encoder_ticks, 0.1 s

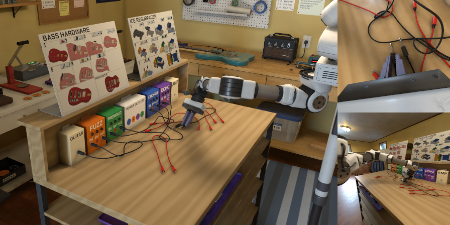R joints -43 100 106 101 111 99 -134, 782 83 876, 15 60 -79, 97 -24 0, 12. Torso joints 621. Base. Camera 113 1501 1600, 44 -81 -39, -87 -49 3
1563,3186,3251,3196,3306,3176,525,12,621,0,0,2048

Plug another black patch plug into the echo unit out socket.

1563,3222,3215,3206,3284,3183,571,0,621,0,0,2048
